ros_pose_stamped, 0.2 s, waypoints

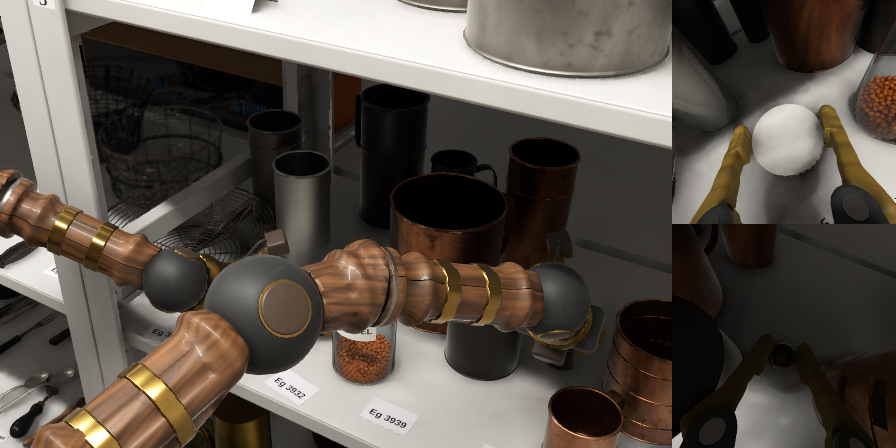R 738 -442 45, 69 6 -72, 8 -100 0, 28. L 651 -129 20, 77 -31 -55, -37 -93 0, 83. Camera -46 -611 670, 72 45 -53, 53 -85 0
right_pose: {position: {x: 0.7376, y: -0.4417, z: 0.0449}, orientation: {x: -0.927, y: -0.038, z: -0.372, w: 0.018}}
right_gripper: {position: 0.0278}
left_pose: {position: {x: 0.6507, y: -0.1289, z: 0.0201}, orientation: {x: 0.865, y: -0.166, z: 0.465, w: 0.090}}
left_gripper: {position: 0.0832}

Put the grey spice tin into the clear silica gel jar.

right_pose: {position: {x: 0.7347, y: -0.4420, z: 0.0534}, orientation: {x: -0.926, y: -0.041, z: -0.376, w: 0.016}}
right_gripper: {position: 0.0205}
left_pose: {position: {x: 0.6502, y: -0.1285, z: 0.0289}, orientation: {x: 0.865, y: -0.166, z: 0.465, w: 0.090}}
left_gripper: {position: 0.0680}
